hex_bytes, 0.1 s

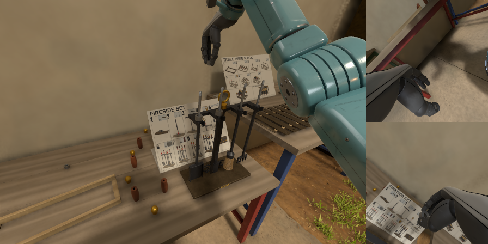R 90 79 534, 0 100 3, -34 -2 94, 14, tips 17 32 124, 22 61 125, 4 60 125. L -390 717 -259, 0 100 0, 27 0 -96, 49, tips 15 -15 124, 21 -79 126, 4 -79 125. Base. Head -15 31. Camera 1200, 0 51 86, 100 0 0

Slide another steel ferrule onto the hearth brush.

800800800800800800FF18008008008008008008008008008008008008008008007C38008008008008008008008008007377DA798800800
